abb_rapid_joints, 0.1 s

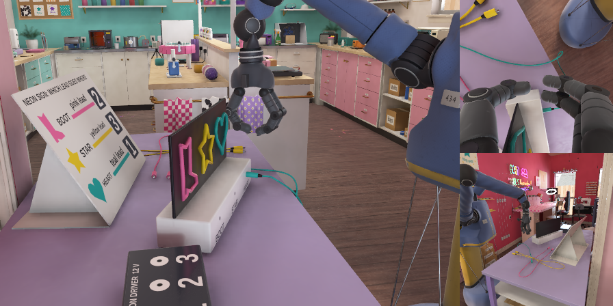R joints 138 39 -129 118 -67 31 36, 656 -233 110, -4 3 -100, -59 81 5, 18, tips 0 -21 158, 15 20 160, -15 20 160. Torso joints 504. Base. Camera 1203 697 391, -43 -85 -30, -89 46 -1
MoveAbsJ [137.9,39.0,-129.4,117.9,-67.1,31.3,36.0], vmax, fine, tool0;
g_MoveTo 18.3;
Set_thumb [0.0,-21.0,158.3];
Set_index [15.2,19.8,160.0];
Set_middle [-15.2,19.8,160.0];
Set_torso [503.9];
Set_base [0.0,0.0,0.0];

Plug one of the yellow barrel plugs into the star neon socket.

MoveAbsJ [138.3,41.9,-129.9,118.6,-68.8,30.3,15.0], vmax, fine, tool0;
Set_thumb [0.0,-20.9,158.3];
Set_index [15.2,20.6,160.4];
Set_middle [-15.2,20.4,159.6];
